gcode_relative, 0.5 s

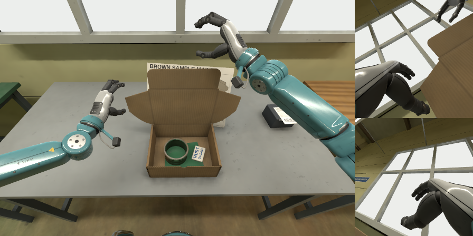R 598 -67 1281, 54 79 -29, 41 6 91, 60, tips 15 9 124, 21 84 125, 4 84 125. L 552 207 1090, 82 -26 -51, -53 0 -85, 82, tips 15 1 124, 21 -95 125, 4 -96 125. Base. Head 0 48. Camera 115 0 1466, 67 0 -74, 0 -100 0

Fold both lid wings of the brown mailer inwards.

T1 G91 G1 X0.4 Y-0.8 Z-0.2 A0.0 B0.0 C0.0 S59.8
T2 G91 G1 X50.3 Y33.1 Z6.1 A-1.2 B-7.3 C-2.0 S82.1
